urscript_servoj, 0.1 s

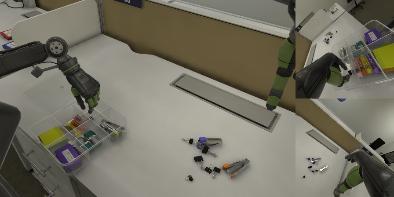R joints 127 42 -80 85 -91 100 -137, 489 -221 370, 0 0 -100, 100 0 0, 96, tips 15 -12 123, 21 106 124, 4 106 125, -13 107 122, -28 104 102. L joints 77 71 -69 99 114 -78 -56, 428 302 57, 0 6 -100, -13 99 6, 7, tips 15 -31 124, 16 -63 126, 6 -43 72, -10 -40 65, -21 -39 59. Torso joints 229. Camera 79 -247 618, 60 48 -64, 63 -78 1
servoj([2.2204, 0.7403, -1.3960, 1.4895, -1.5820, 1.7496, -2.3934]) # right
rq_move(0) # right
set_thumb([0.015, -0.012, 0.123]) # right
set_index([0.021, 0.106, 0.124]) # right
set_middle([0.004, 0.106, 0.125]) # right
set_ring([-0.013, 0.107, 0.122]) # right
set_little([-0.028, 0.104, 0.102]) # right
servoj([1.3377, 1.2330, -1.2097, 1.7358, 1.9889, -1.3692, -0.9706]) # left
rq_move(237) # left
set_thumb([0.015, -0.031, 0.124]) # left
set_index([0.016, -0.063, 0.126]) # left
set_middle([0.006, -0.043, 0.072]) # left
set_ring([-0.010, -0.040, 0.065]) # left
set_little([-0.021, -0.039, 0.059]) # left
set_torso([0.229])

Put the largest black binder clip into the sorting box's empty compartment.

servoj([1.3893, 1.2192, -1.1757, 1.7227, 2.0067, -1.4399, -0.9311]) # left
rq_move(238) # left
set_thumb([0.015, -0.032, 0.124]) # left
set_middle([0.006, -0.043, 0.074]) # left
set_ring([-0.010, -0.040, 0.066]) # left
